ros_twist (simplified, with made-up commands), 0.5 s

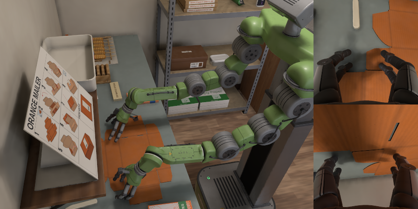R 773 -183 808, 58 7 -81, -1 100 8, 126, tips 17 -75 146, 18 74 147, -18 74 147, -18 -74 147. L 771 181 808, 58 -6 -81, 1 -100 8, 70, tips 18 43 147, 18 -43 146, -18 -42 146, -18 43 146. Base. Camera 785 865 1889, -18 -73 -66, -98 21 3

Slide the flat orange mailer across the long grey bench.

right_twist: {linear: {x: -0.036, y: -0.005, z: 0.006}, angular: {x: 0.00, y: 0.00, z: 0.00}}
right_gripper: {position: 0.126}
right_thumb: {thumb_x: 0.002, thumb_y: 0.001, thumb_z: 0.001}
right_index: {index_x: 0.000, index_y: 0.000, index_z: 0.000}
right_middle: {middle_x: 0.000, middle_y: 0.000, middle_z: 0.000}
right_ring: {ring_x: 0.000, ring_y: 0.000, ring_z: 0.000}
left_twist: {linear: {x: -0.035, y: -0.004, z: 0.006}, angular: {x: 0.00, y: 0.00, z: 0.00}}
left_gripper: {position: 0.070}
left_thumb: {thumb_x: 0.000, thumb_y: 0.000, thumb_z: 0.000}
left_index: {index_x: 0.000, index_y: 0.000, index_z: 0.000}
left_middle: {middle_x: 0.000, middle_y: 0.000, middle_z: 0.002}
left_ring: {ring_x: 0.000, ring_y: 0.000, ring_z: 0.000}
cmd_vel: {linear: {x: 0.000, y: 0.000}, angular: {z: 0.000}}
